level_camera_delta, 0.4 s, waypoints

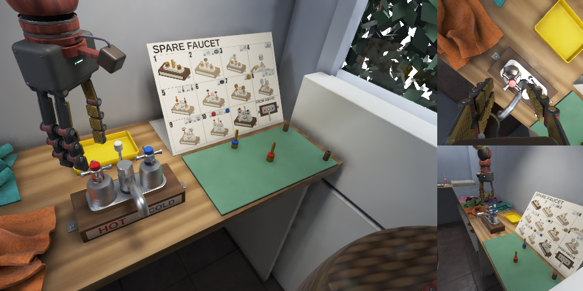R -201 294 347, -1 100 1, 23 0 97, 58. Camera 1350, 5 62 78, 100 -9 0

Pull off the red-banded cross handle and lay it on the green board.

R501551500500500500501
